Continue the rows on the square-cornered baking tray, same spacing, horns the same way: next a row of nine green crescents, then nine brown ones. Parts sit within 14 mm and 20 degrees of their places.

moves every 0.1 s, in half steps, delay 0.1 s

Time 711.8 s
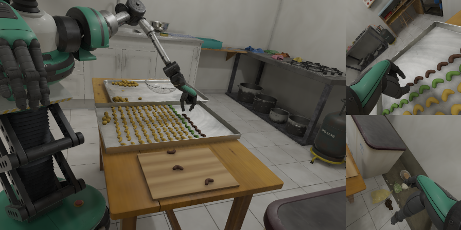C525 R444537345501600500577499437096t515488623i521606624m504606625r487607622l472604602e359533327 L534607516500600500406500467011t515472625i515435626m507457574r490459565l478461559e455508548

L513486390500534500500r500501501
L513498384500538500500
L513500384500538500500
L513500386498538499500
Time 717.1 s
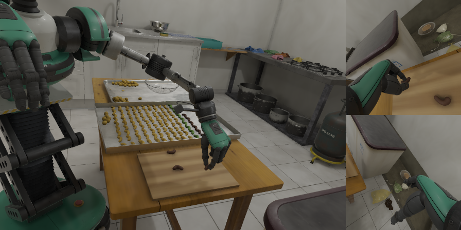C525 R444537345501600500577499437096t515488623i521606624m504606625r487607622l472604602e359533327 L544604405500600500444500583000t516463625i516443626m506456566r491459559l479460554e493557498

L487498608499540502500
L489500609499542502500
L489500609501544503500
L489500609501542503500
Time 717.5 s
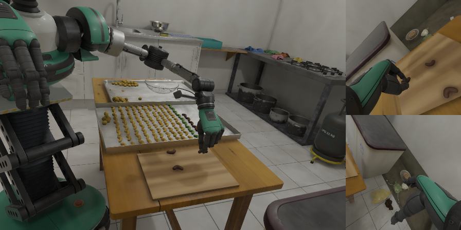C525 R444537345501600500577499437096t515488623i521606624m504606625r487607622l472604602e359533327 L542604423501600500466501594000t516463625i516443626m506456566r491459559l479460554e489551517

L487500608501542503500
L487502608501542503500
L487500608499542502500
L487500608499542502500
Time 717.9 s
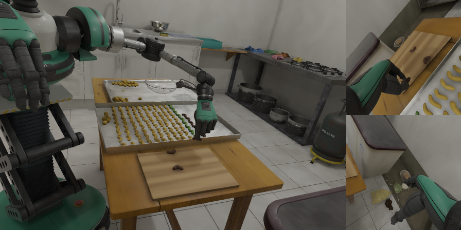C525 R444537345501600500577499437096t515488623i521606624m504606625r487607622l472604602e359533327 L539604445501600500494500600000t516463625i516443626m506456566r491459559l479460554e484544528

L489500609501542503500
L487500608501542503500
L487500608501542503500
L487500608501542503500
